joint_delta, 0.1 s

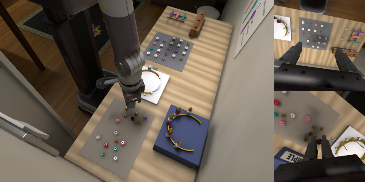R joints 20 29 70 65 -2 16 -61, 377 -308 859, 0 -1 -100, -68 73 -1, 16. L joints -10 21 6 132 1 20 10, 345 136 1062, 0 0 -100, 0 100 0, 94. Torso joints 831. Base. Camera 518 -566 1398, -22 49 -84, 90 44 3

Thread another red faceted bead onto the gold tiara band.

R433423534576513473600493 L500500500500501499499500 B500500500
